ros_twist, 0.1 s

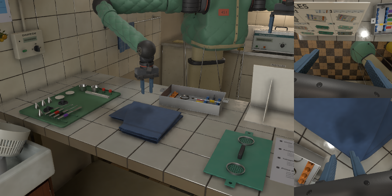R 535 -614 110, 0 1 -100, 15 -99 -1, 32. L 657 3 397, 0 0 -100, -81 -59 0, 110. Base. Camera 1707 -850 589, -90 18 -40, 20 98 0

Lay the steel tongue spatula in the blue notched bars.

right_twist: {linear: {x: 0.005, y: -0.285, z: -0.018}, angular: {x: 0.03, y: 0.02, z: -0.60}}
right_gripper: {position: 0.032}
left_twist: {linear: {x: 0.000, y: 0.000, z: 0.000}, angular: {x: 0.00, y: 0.00, z: 0.00}}
left_gripper: {position: 0.110}
cmd_vel: {linear: {x: 0.000, y: 0.000}, angular: {z: 0.00}}
